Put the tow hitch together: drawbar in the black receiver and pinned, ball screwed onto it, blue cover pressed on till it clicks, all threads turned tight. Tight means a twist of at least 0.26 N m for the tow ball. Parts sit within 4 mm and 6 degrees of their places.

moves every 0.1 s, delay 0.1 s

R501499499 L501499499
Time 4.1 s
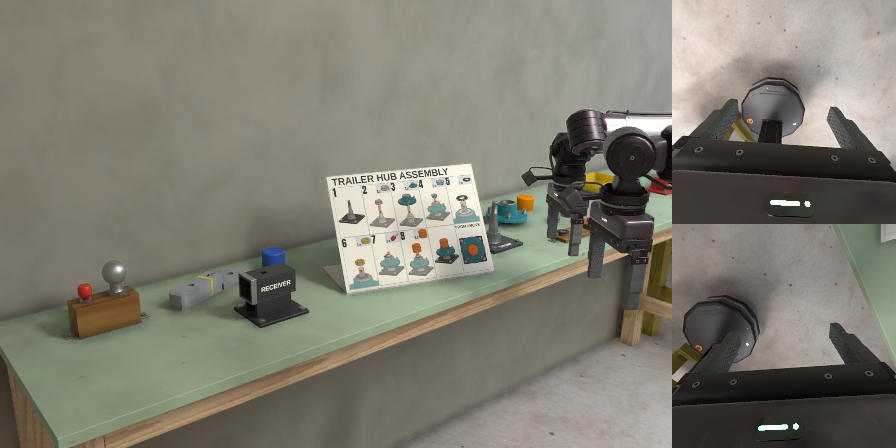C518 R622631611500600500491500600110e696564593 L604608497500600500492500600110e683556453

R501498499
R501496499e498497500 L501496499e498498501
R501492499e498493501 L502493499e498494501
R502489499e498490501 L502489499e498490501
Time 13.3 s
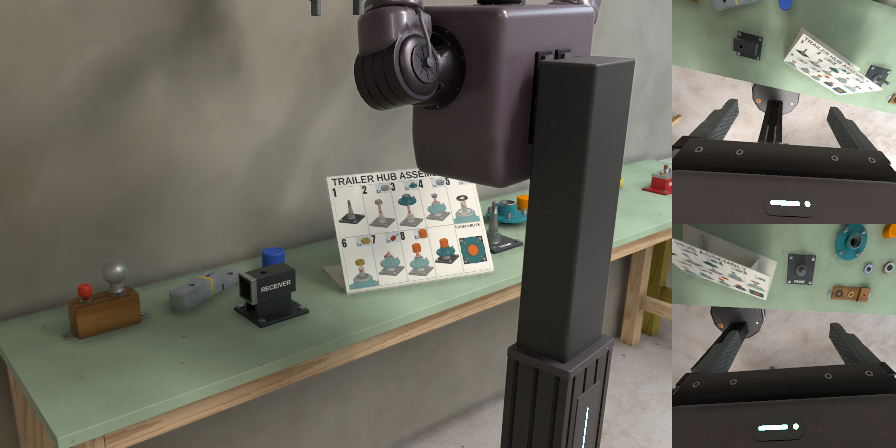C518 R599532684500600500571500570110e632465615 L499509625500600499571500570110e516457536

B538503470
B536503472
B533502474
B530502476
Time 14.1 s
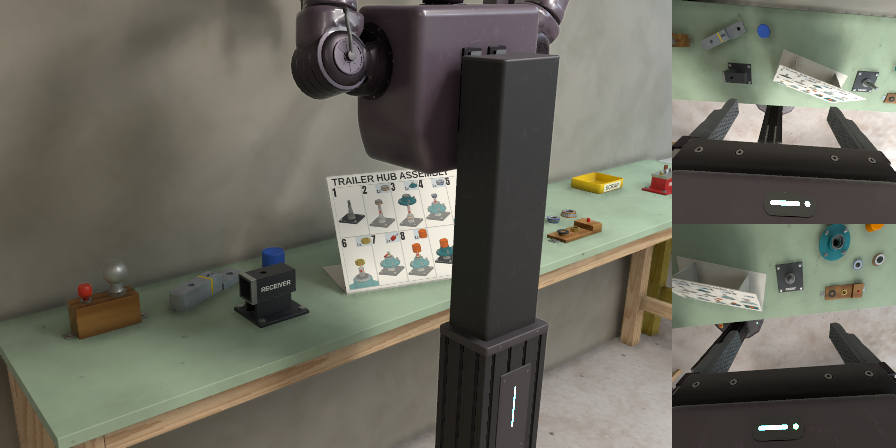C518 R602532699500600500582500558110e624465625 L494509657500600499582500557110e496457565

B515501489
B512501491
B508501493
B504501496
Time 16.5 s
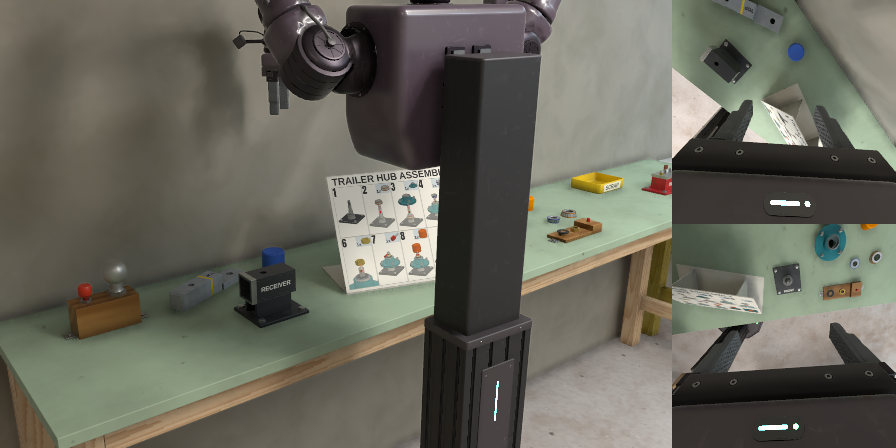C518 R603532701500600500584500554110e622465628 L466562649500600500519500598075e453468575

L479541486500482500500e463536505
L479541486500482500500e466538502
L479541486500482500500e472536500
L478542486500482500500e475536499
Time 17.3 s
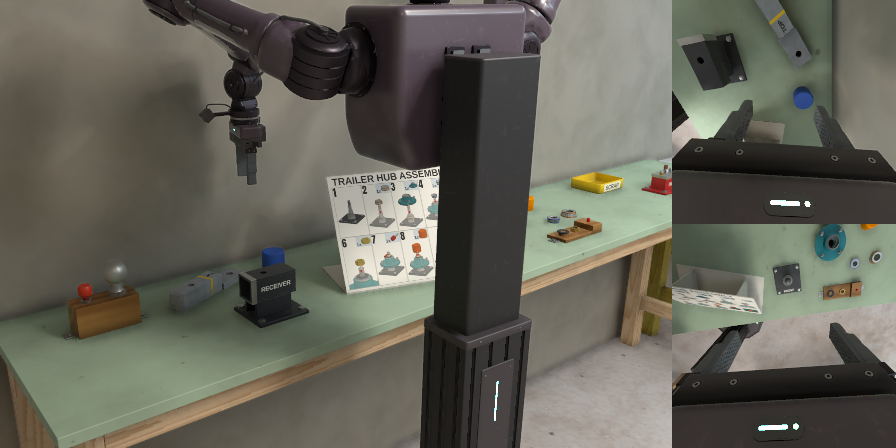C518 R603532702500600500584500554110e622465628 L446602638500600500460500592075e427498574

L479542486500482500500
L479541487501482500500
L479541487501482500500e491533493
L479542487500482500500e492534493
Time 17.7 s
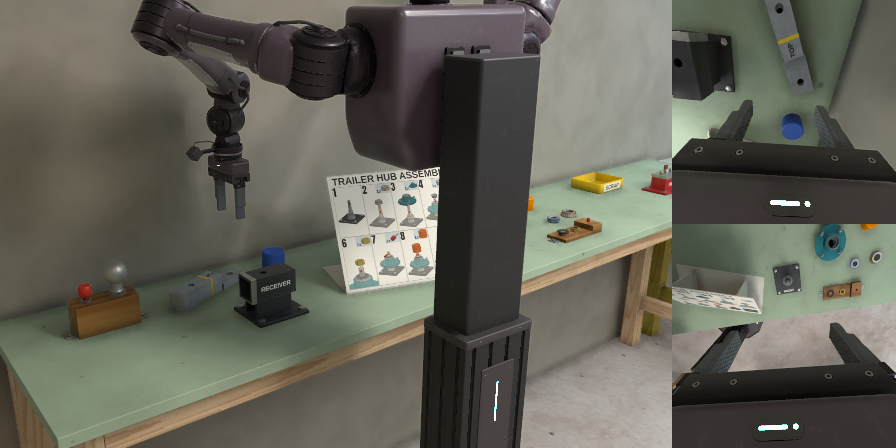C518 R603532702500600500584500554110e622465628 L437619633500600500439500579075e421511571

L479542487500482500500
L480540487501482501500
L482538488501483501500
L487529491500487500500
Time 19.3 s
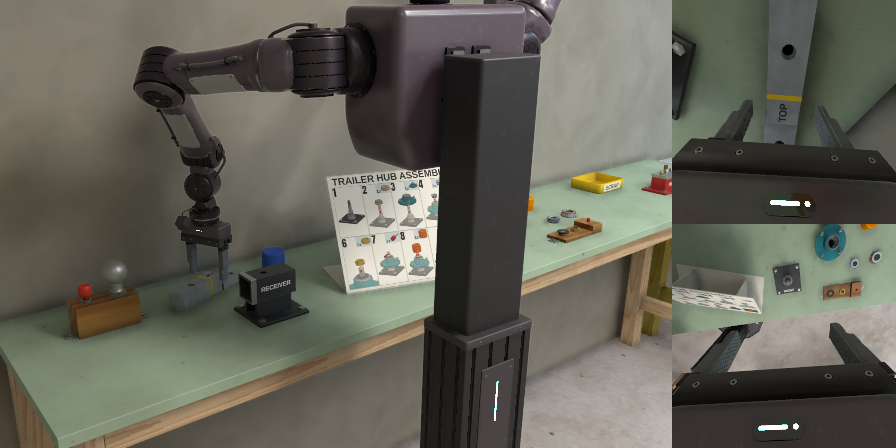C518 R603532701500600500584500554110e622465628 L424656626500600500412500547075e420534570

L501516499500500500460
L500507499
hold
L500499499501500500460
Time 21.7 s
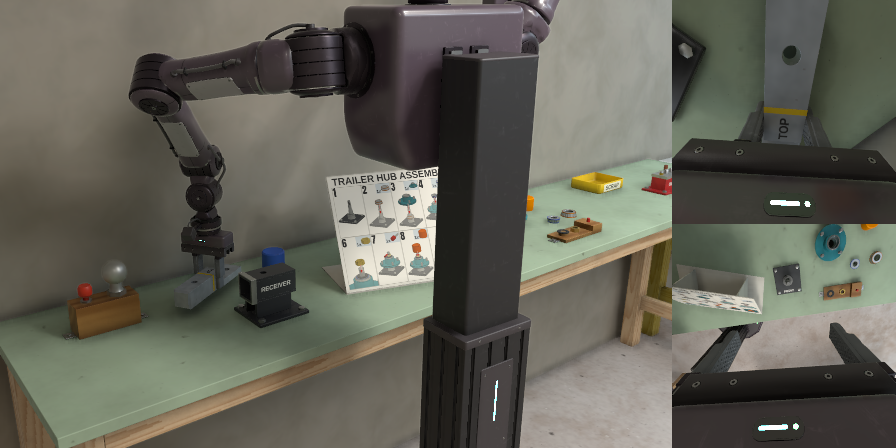C518 R603532702500600500584500554110e622465627 L425657619500600500405500531040e418536564

L504488461499475500500
L503491462499475500500
L501491465499475500500
L500492465499476500500
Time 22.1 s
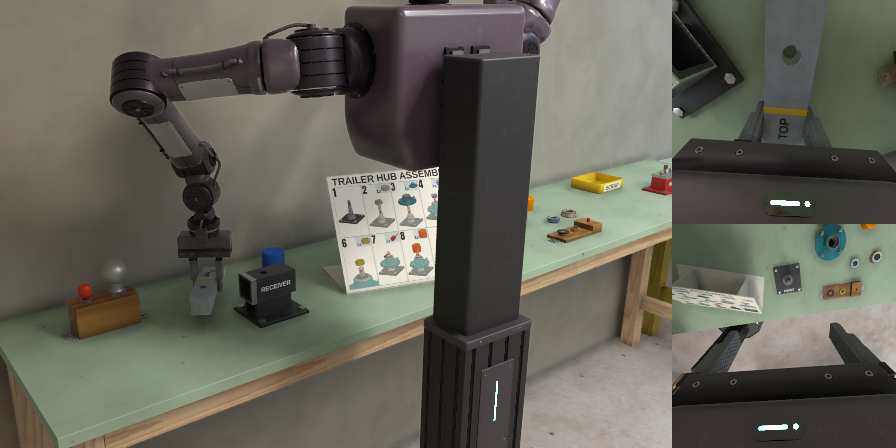C518 R603531701500600500584500554110e622465627 L427653604500600501400500497040e415534546

L499493468499476500500
L499493472499475500500
L499493476499475500500
L499494478499476499500
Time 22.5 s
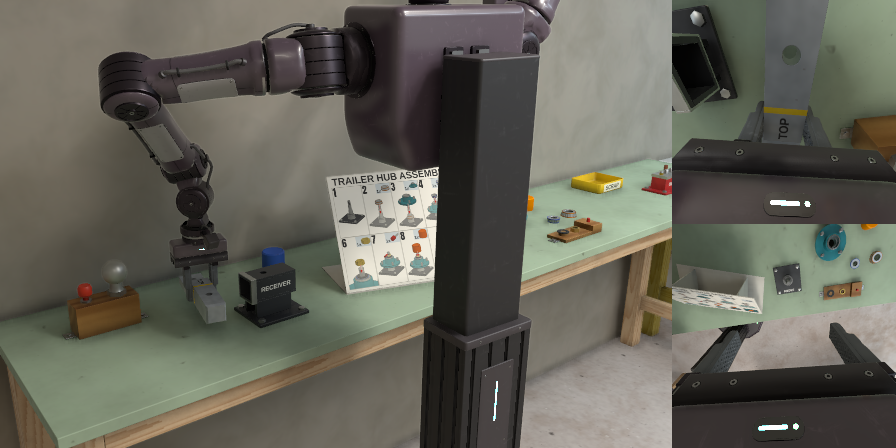C518 R603531701500600500584500554110e622465628 L426651589499600501411500454040e416533531

L498494481499476499500
L498494484499475500500
L499494486499475500500
L499495486499476499500
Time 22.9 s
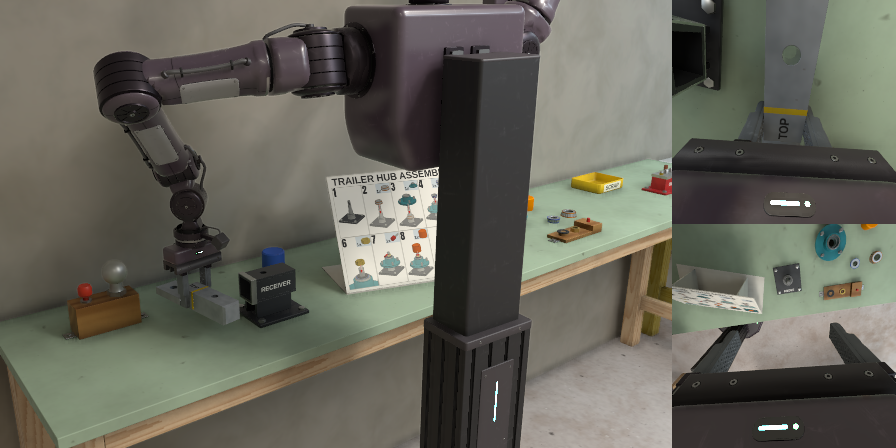C518 R603531701500600500584500554110e621465628 L425650580499600501435500424040e418533523

L499495488499476499500
L499494489499476499500
L500494489500476499500
L500495490500476499500
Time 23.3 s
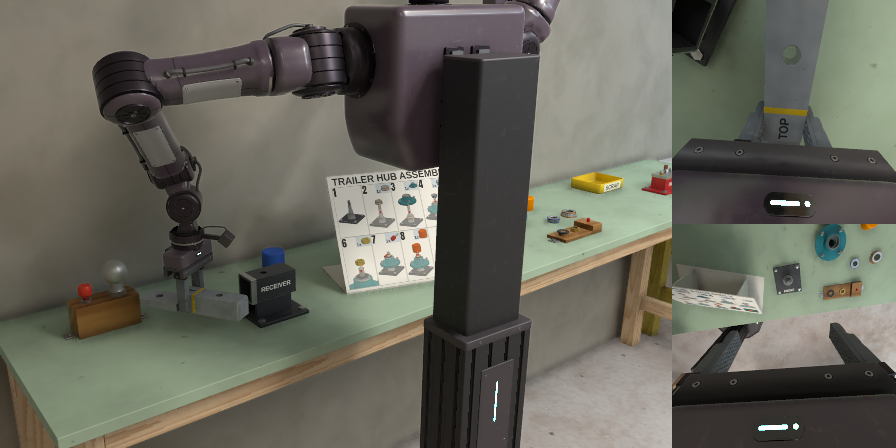C518 R603531701500600500584500554110e621465628 L424650576499600500464500407040e419532518

L500495491500475499500
L499495492500475499500
L500495492499476499500
L500494493500476499500
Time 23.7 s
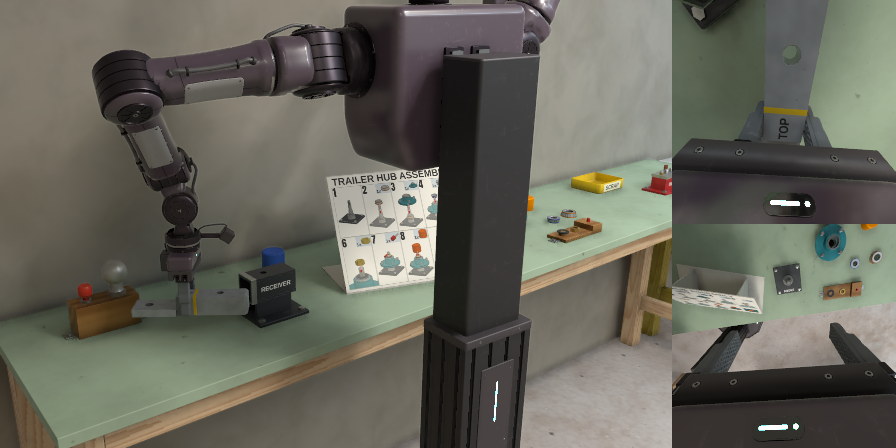C518 R603531701500600500584500554110e621465628 L423650571500600500508500400040e421532514

L500494493500475499500
L501495494500476500500
L502495496500479500500
L504495498501483499500
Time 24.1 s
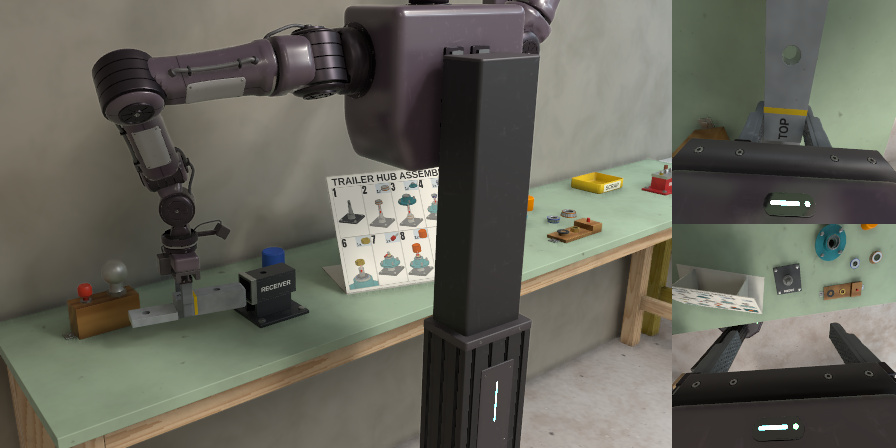C518 R603531701500600500584500554110e621465628 L422649568500600499545499411040e422531511

L503495499501490499500
hold
hold
L502495500501500499500
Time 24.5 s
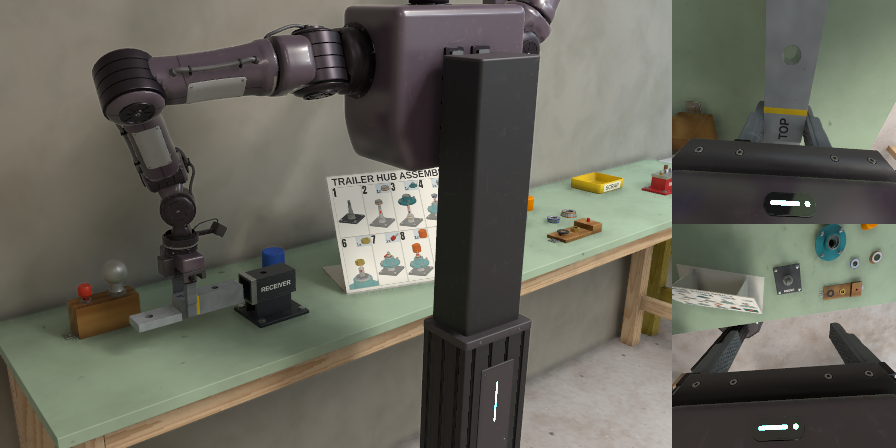C518 R603531701500600500584500554110e621465628 L422649567500600499559499419040e422531511

hold
hold
L503496501501500500500
L505496502500499501500
L506495503
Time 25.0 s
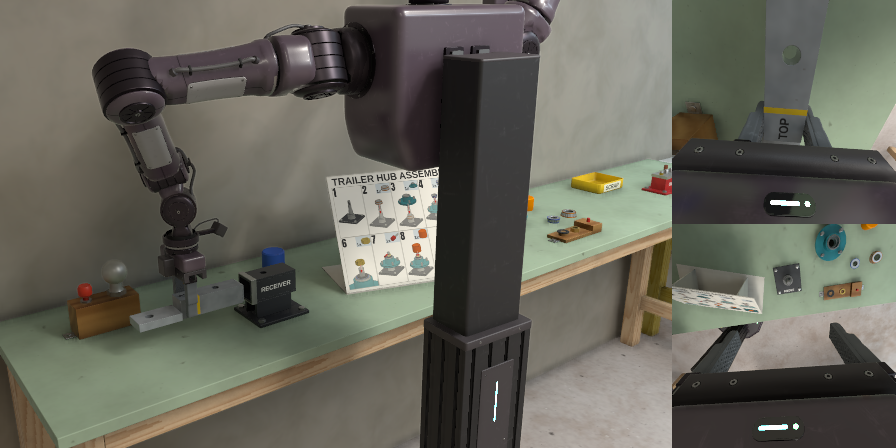C518 R603531701500600500584500554110e621465628 L423649568500600500559500420040e422531511

L506495503500500501500
L505495503
L506495503
L505495503e498499508
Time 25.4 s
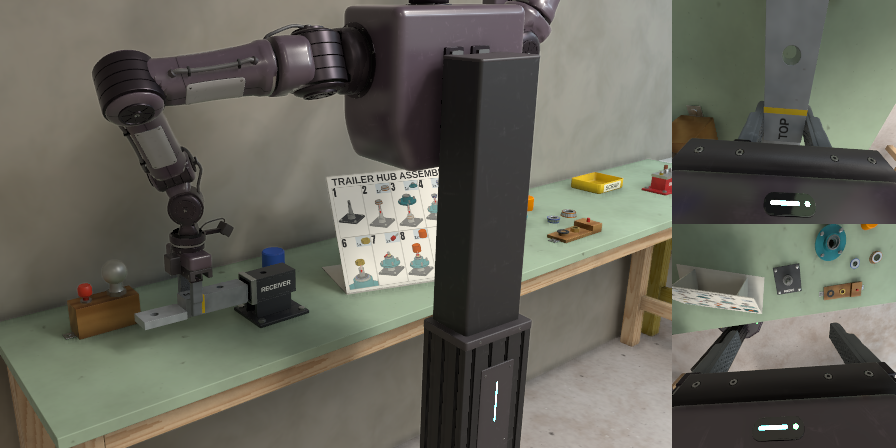C518 R603531701500600500584500554110e621465628 L425649569498600499560500420040e421532512

L506496503e498497505
L505495503
L506496501
hold
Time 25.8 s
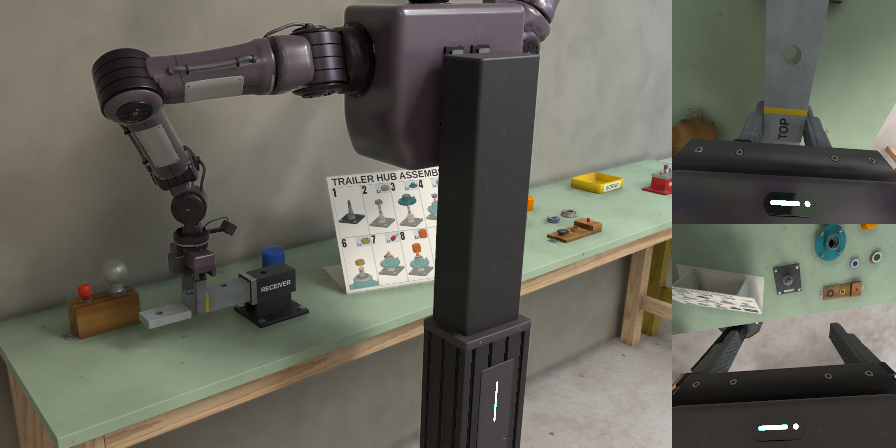C518 R603531701500600500584500554110e622464628 L426649570498600499560500420040e420531514

L503496501
hold
hold
L505496503
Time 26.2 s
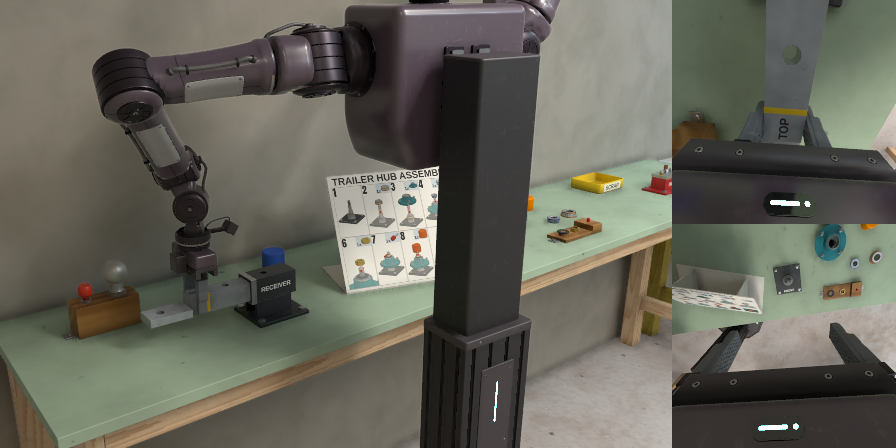C518 R603531701500600500584500554110e622465628 L427649571498600499560500420040e420531514

L510496506
L515496509
L516495511
L517495512
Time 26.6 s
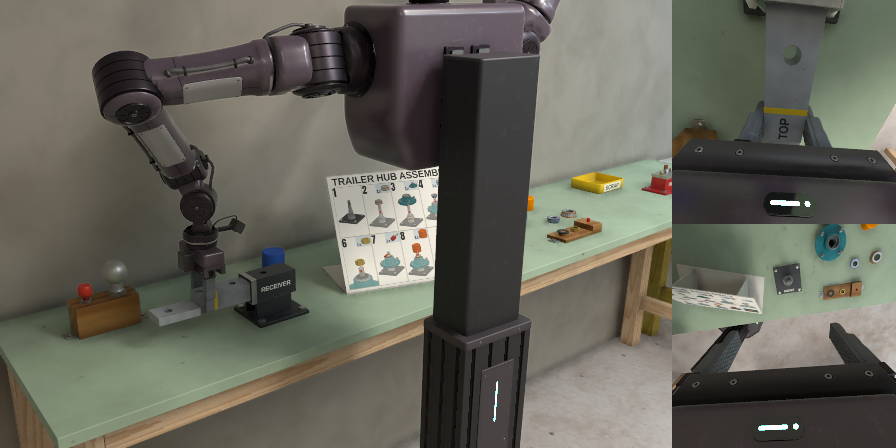C518 R603531701500600500584500554110e622465628 L431649574498600499560500420040e419532517

L517496512
L517496511
L516495511
L517495512
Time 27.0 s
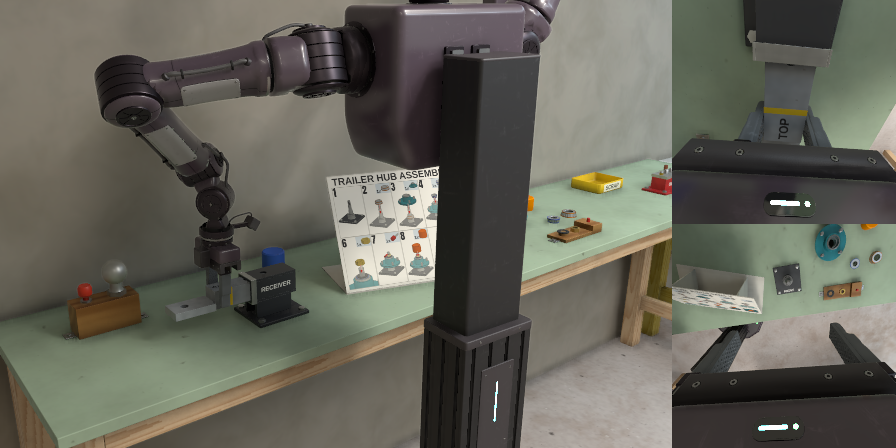C518 R603531701500600500584500554110e622465628 L438649579498600499560500420040e418534523

L517495512
L516495510
L513495508
L508495504
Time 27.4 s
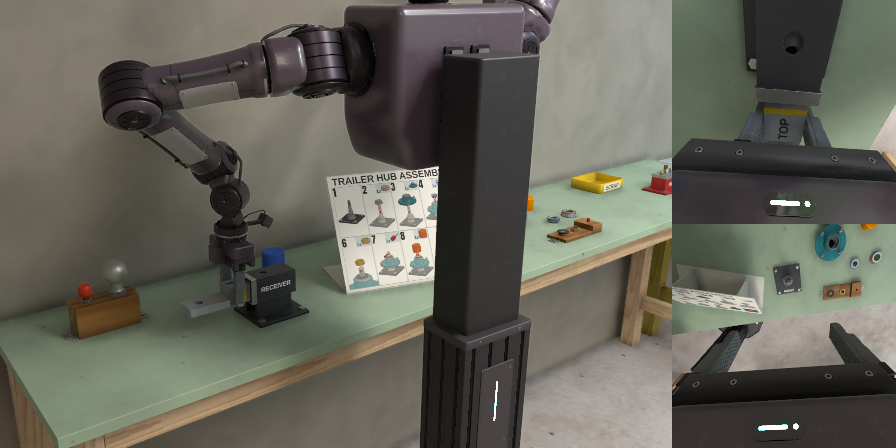C518 R603531701500600500584500554110e622465628 L444649584498600498560500420040e416537530

hold
hold
L501498500500500500520
L501498500
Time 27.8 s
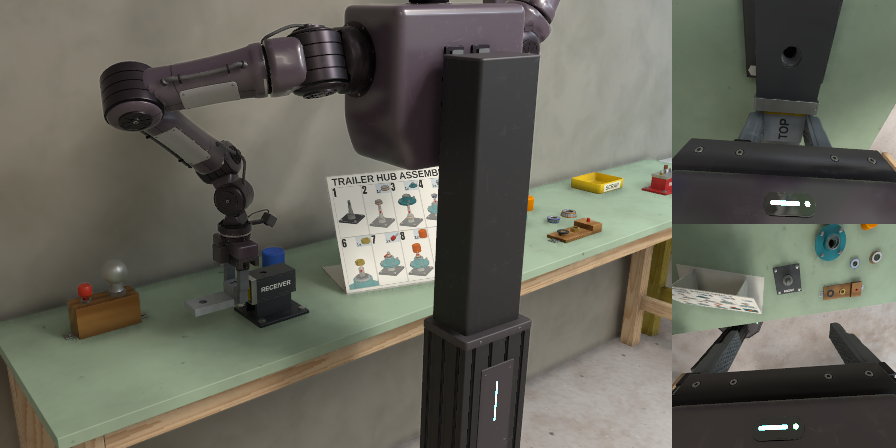C518 R603531701500600500584500554110e622465628 L445649584498600498560500420040e416537532

hold
hold
hold
hold
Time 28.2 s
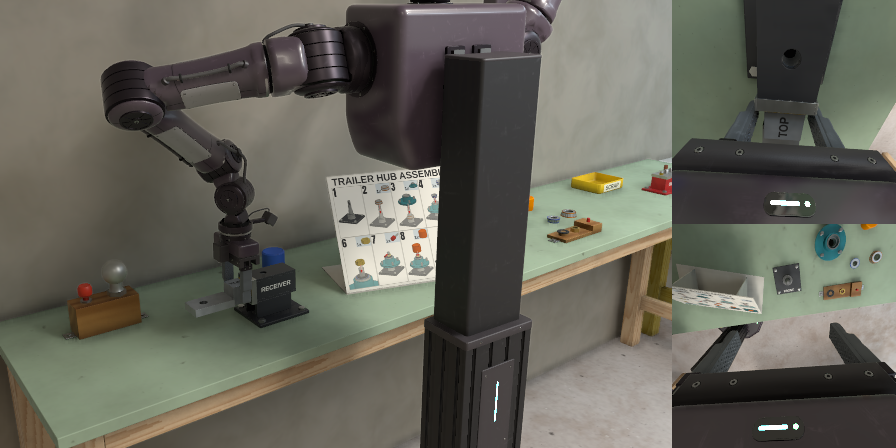C518 R603532701500600500584500554110e622464628 L446649585498600499560500420060e416537532

hold
L500500498
hold
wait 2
L500492499
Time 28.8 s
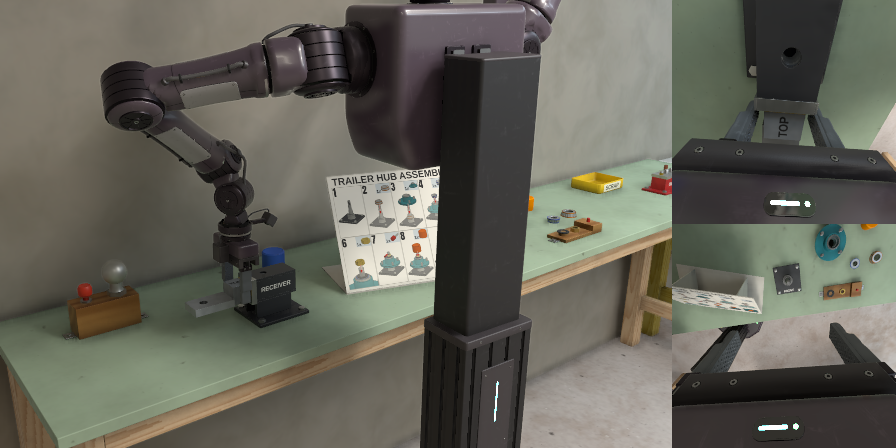C518 R603532701500600500584500554110e622465628 L446649585498600498560500420060e416537532

L499484499500500500496
L497479496
L492477493
L479476489501500500500
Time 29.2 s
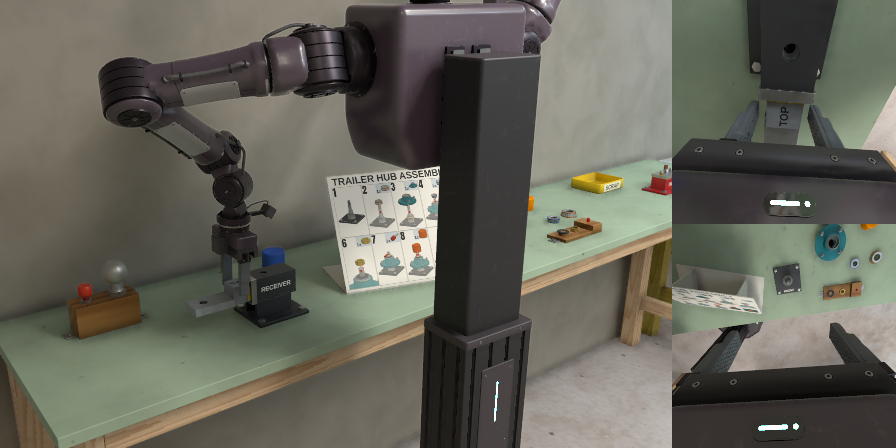C518 R603532702500600500584500554110e622465628 L445643584498600498560500420056e416535529

L466477485
L458479484
L454481487500499499500
L452483491
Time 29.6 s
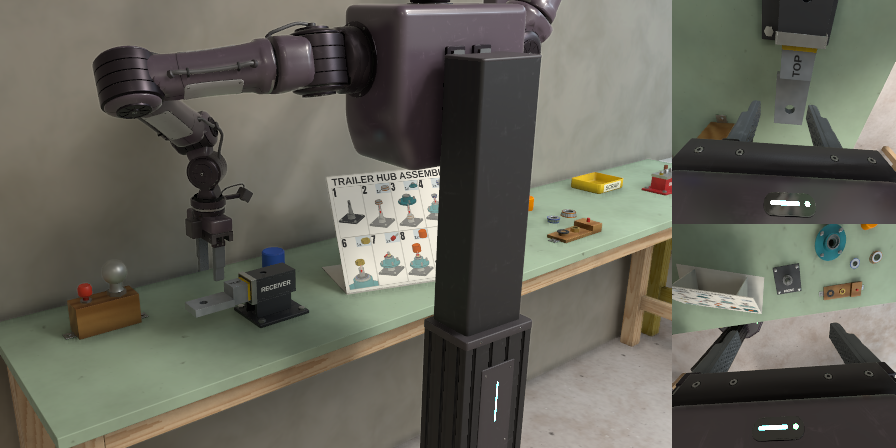C518 R603532701500600500584500554110e622465628 L434634580498600499560501420056e420530515

L452484493
L452485494
L451487495500499500500
L451488496
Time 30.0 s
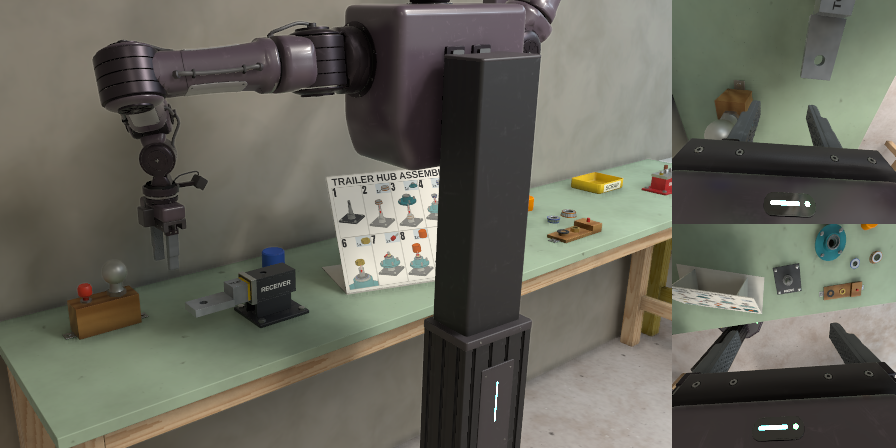C518 R603532701500600500584500554110e621465628 L410626576499600499561500420056e422527510

L451490497
L450493499
L451497499500499500500e490499523
L456504500e490499526
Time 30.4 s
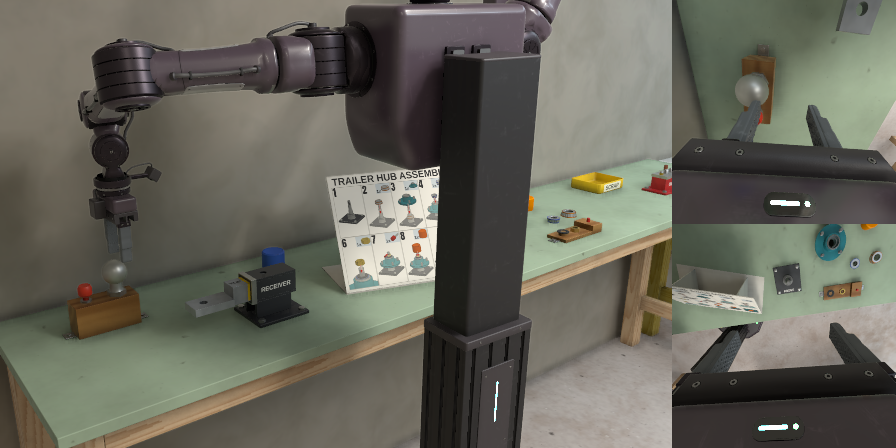C518 R603531701500600500584500554110e622465628 L387622575500600500561500421056e420528514

L462511501e492500528
L477515500e494504522
L490514499
L498509498
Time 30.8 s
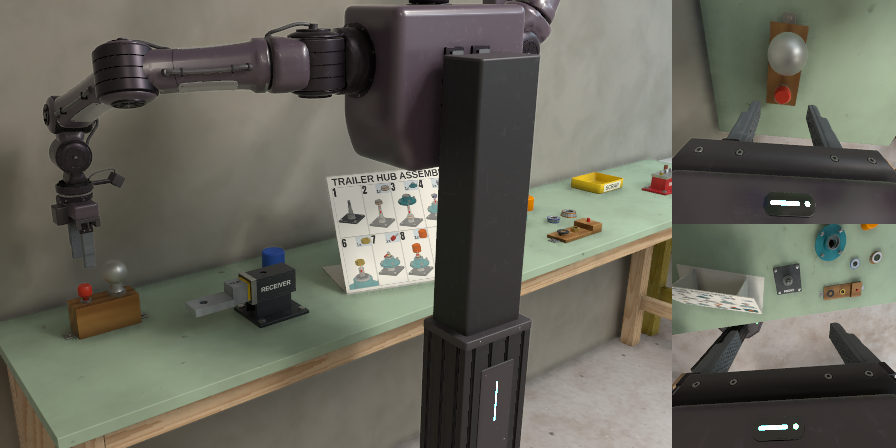C518 R603531701500600500584500554110e621465628 L371626576500600500562500421056e417528525

hold
hold
hold
hold
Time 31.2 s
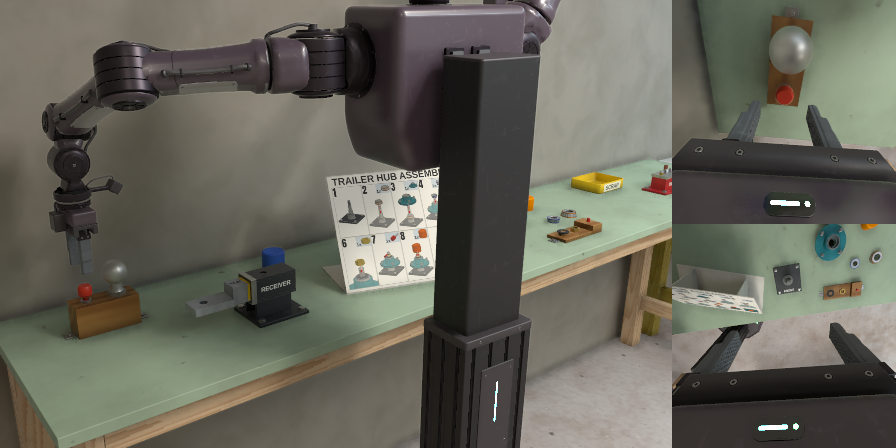C518 R603531701500600500584500554110e621465628 L370629575500600500562500421056e416529526

hold
L502499500
L503499500
hold
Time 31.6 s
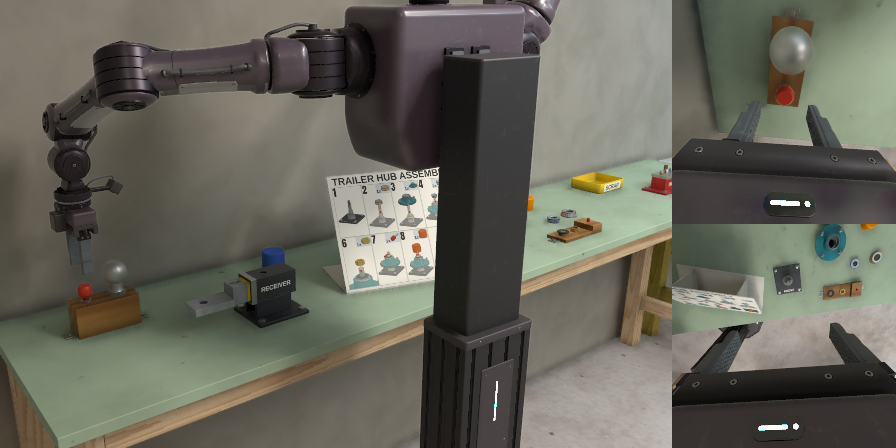C518 R603531701500600500584500554110e621465628 L370629576500600500562500421056e416529526

hold
hold
hold
L501507499
L501516499501500500500
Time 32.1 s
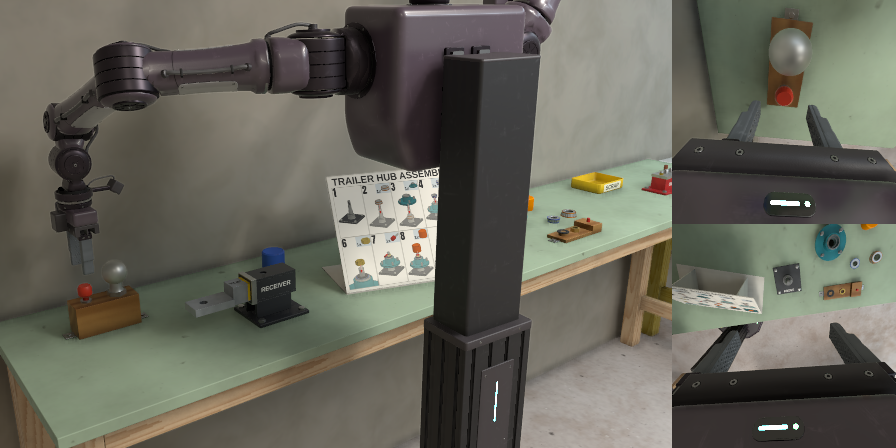C518 R603531701500600500584500554110e621465628 L370629576500600500562500421056e416529526

L501527499
L500533499500500500460
L501528499500500500460
L501517499500500500460
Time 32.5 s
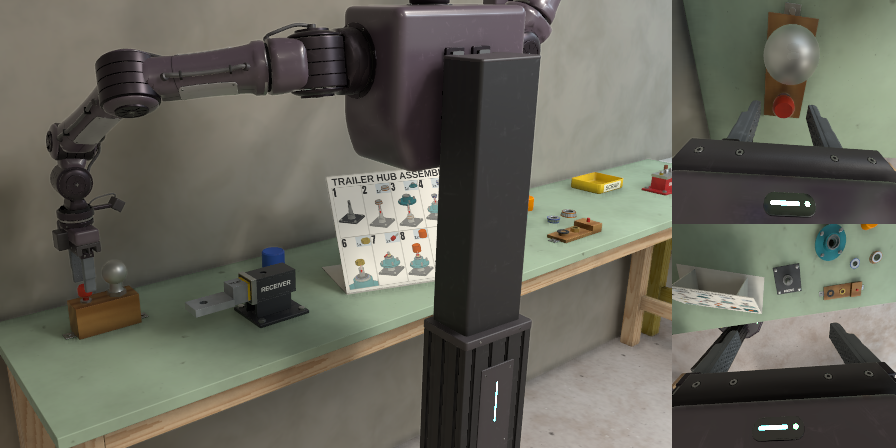C518 R603531701500600500584500554110e621465628 L370640575500600500562500421056e416533530

L501507499500500500460
L501501499500500500461
hold
hold
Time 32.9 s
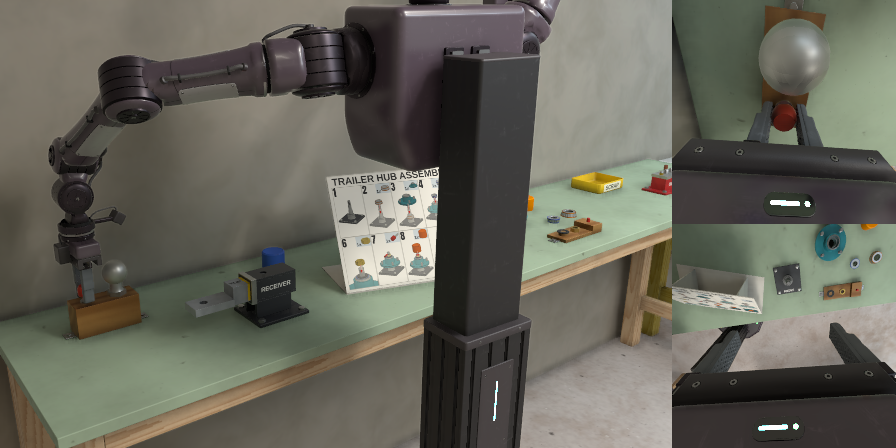C518 R603531701500600500584500554110e621465628 L370645575500600500562500421027e416535532

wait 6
L501498499
hold
hold
hold
L502491500
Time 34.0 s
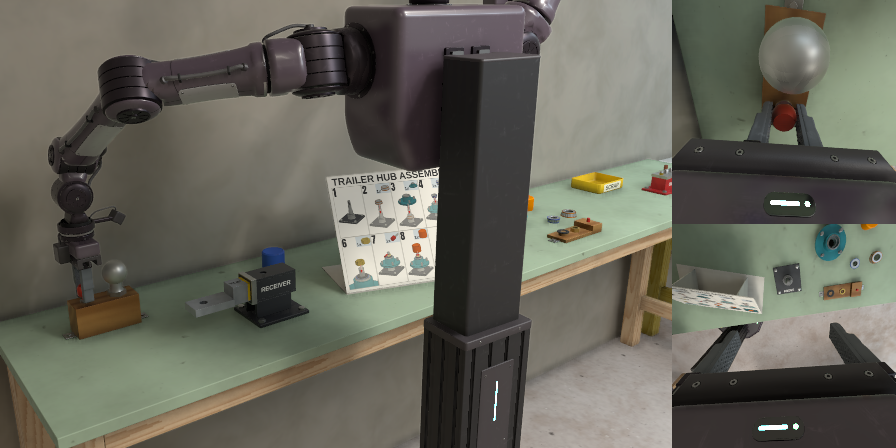C518 R603531701500600500584500554110e621465628 L370645575500600500562500421027e416535532

L502482500
L501474499
L501469498
L501467499
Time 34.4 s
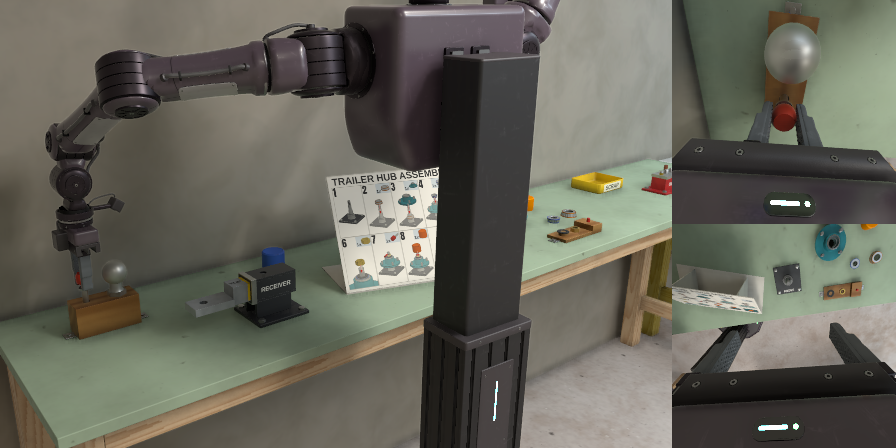C518 R603531701500600500584500554110e621465628 L370638575500600500562500422027e416532529

L503470499500499500500
L511478497500495500500
L521484496500491500500
L534488494500487500500
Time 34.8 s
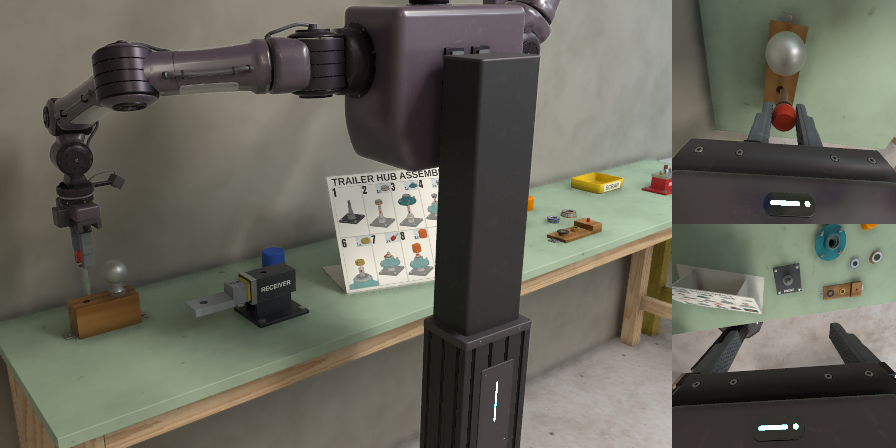C518 R603531701500600500584500554110e621465628 L373625574500600500566500425027e417529523

L544490494500484500500
L549492495500483500500
L550493498500482499500
L550494502501482499500
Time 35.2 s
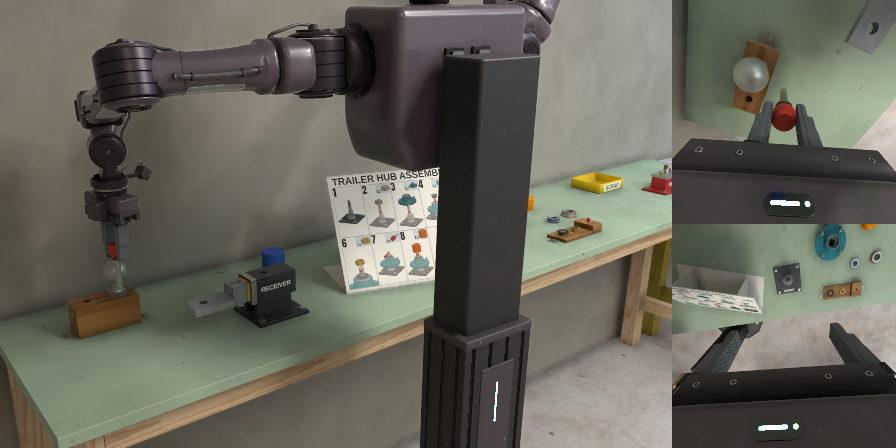C518 R603531701500600500584500554110e621465628 L392622572499600500582500443027e422527511

L548495504500482500500
L548496506500482500500
L548496508500482499500
L548496510500482499500
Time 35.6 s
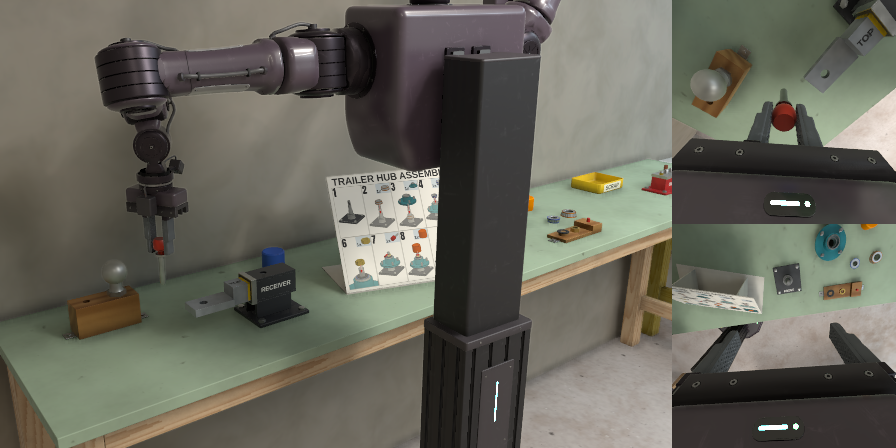C518 R603531701500600500584500554110e621465628 L413620574499600500595501468027e424527505

L547496512500482499500
L547496515500482500500
L546497517500482500500e486501527
L544498519500482499500e485500534
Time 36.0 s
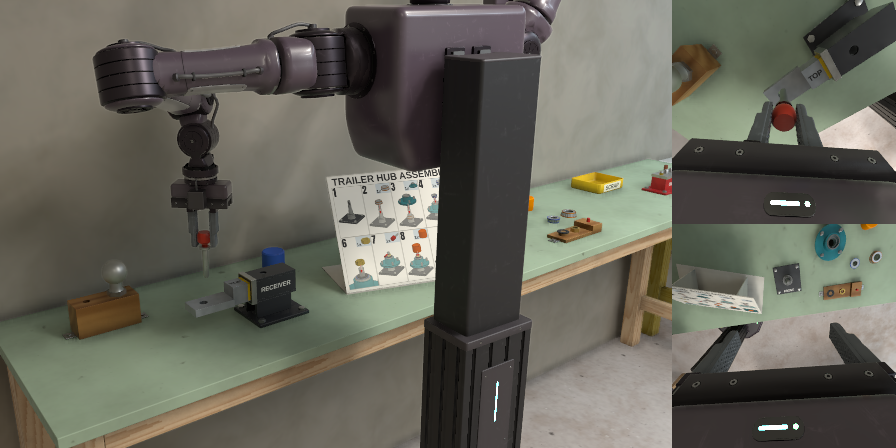C518 R603531701500600500584500554110e621465628 L432618579499600500600501491027e422528510

L542498521501482499500e486499541
L541499523501482500500e488503548
L537499523500483500500e490505551
L529502518500487499500e494502542
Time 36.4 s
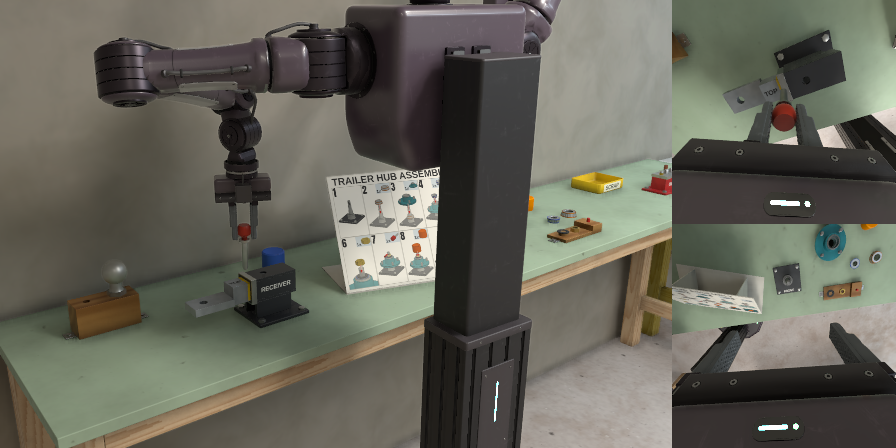C518 R603531701500600500584500554110e621465628 L453618590499600500598500521027e416528528

L517503511500492499500e497499526
L507501505501496500500e499499512
L502500500
hold
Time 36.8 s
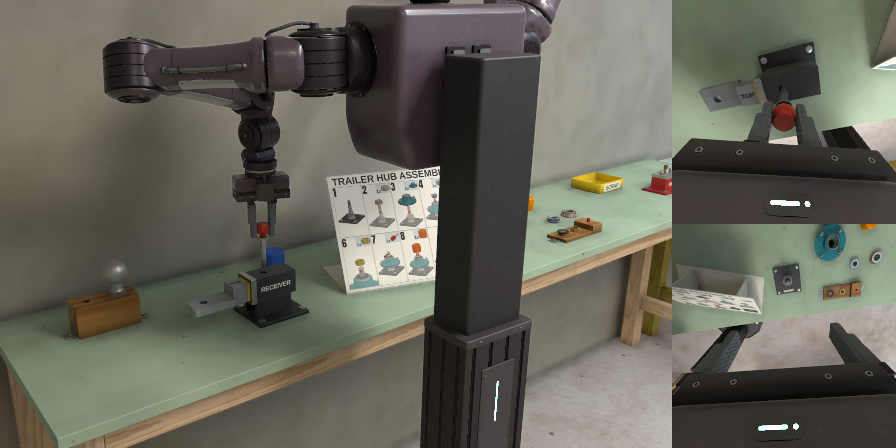C518 R603532702500600500584500554110e622465628 L459619595500600500595500531027e414528541

hold
hold
hold
L499500499
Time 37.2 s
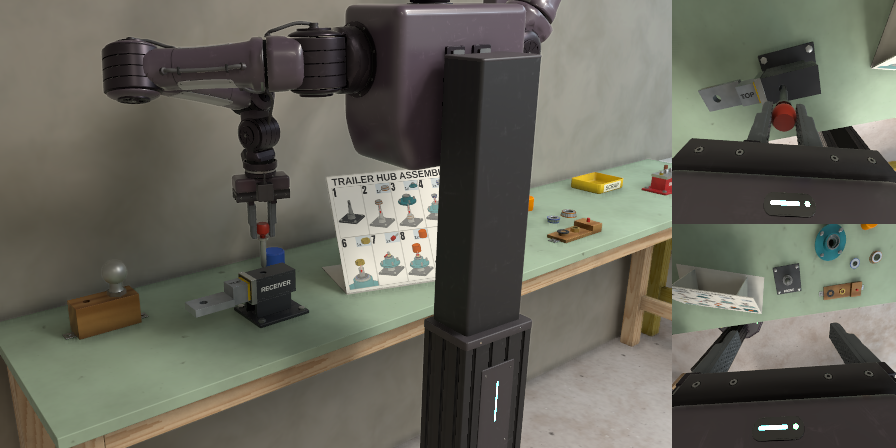C518 R603532701500600500584500554110e622464628 L459619595500600501595500532027e414528541

L498500499
hold
hold
hold
hold
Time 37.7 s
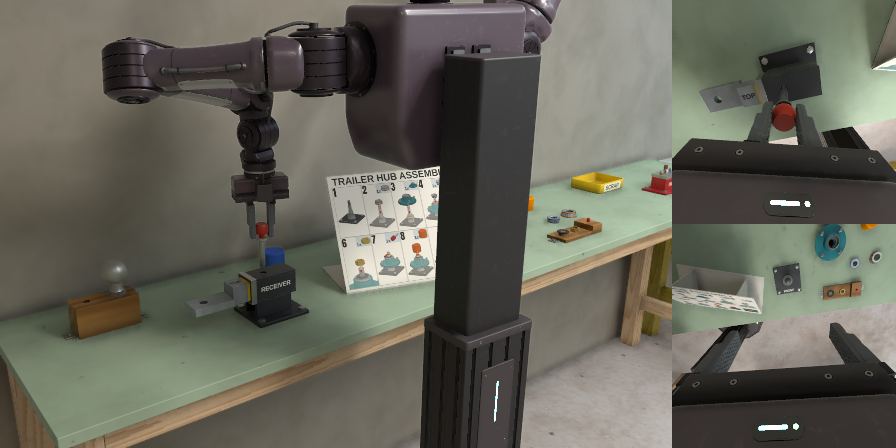C518 R603532701500600500584500554110e622464628 L459619595500600501595500532027e414528541

L501502499
L501504499
L500505498
L500504498
L500504499
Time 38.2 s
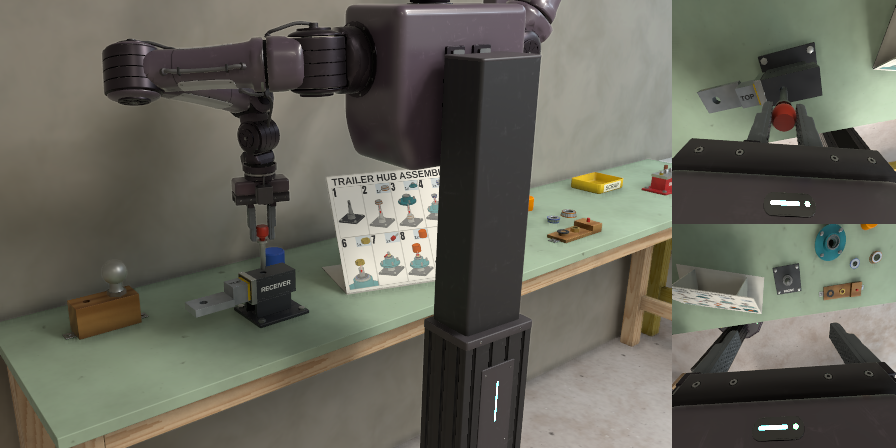C518 R603532702500600500584500554110e622464628 L459621595500600500595500531027e415529541

L500505499
L500505499
L501505499
L501504499
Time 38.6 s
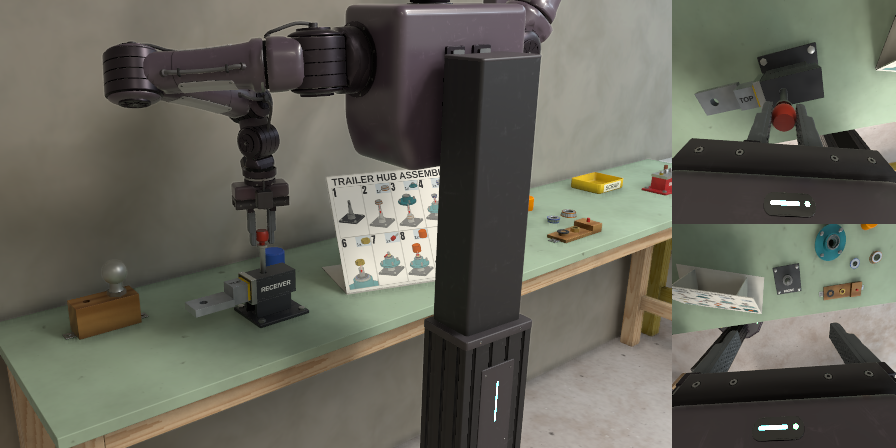C518 R603532701500600500584500554110e622464628 L459623595500600501595500532027e415530541

L500504499500500500500
hold
hold
hold
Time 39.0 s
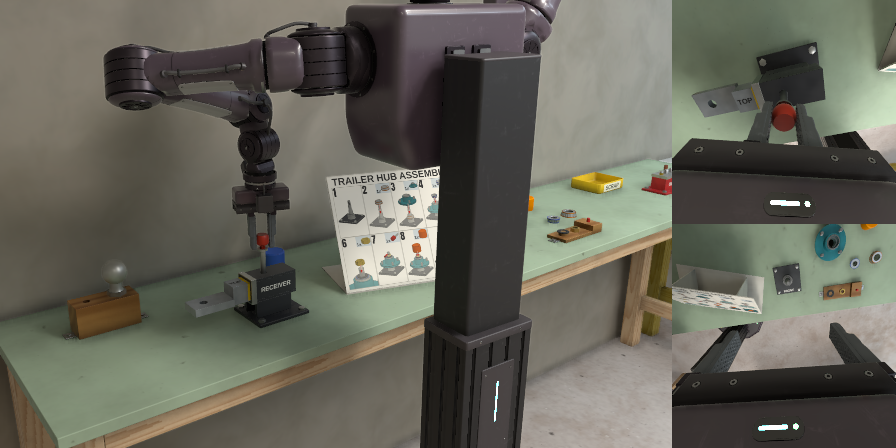C518 R603532701500600500584500554110e622464628 L459625595500600500595500532027e415531542

hold
L500505499
L500511499
L500515498
L500517499
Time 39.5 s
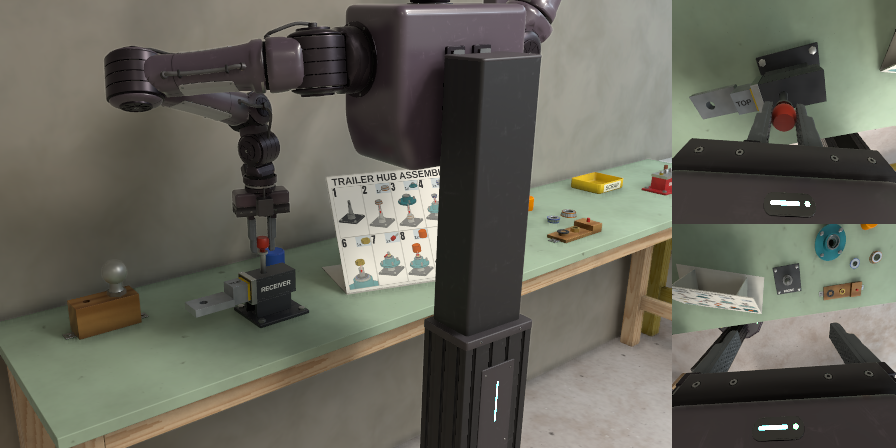C518 R603532701500600500584500554110e622464628 L459627595500600500595500532027e415532542

L500518499
L500516499
L500512498
L500508499
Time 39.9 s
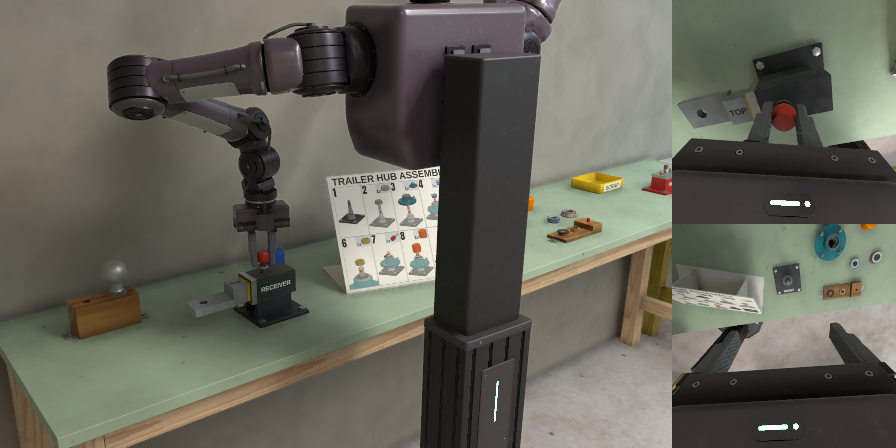C518 R603532701500600500584500554110e622464628 L459635595500600500595500532027e415536543

Le500499505
hold
hold
hold
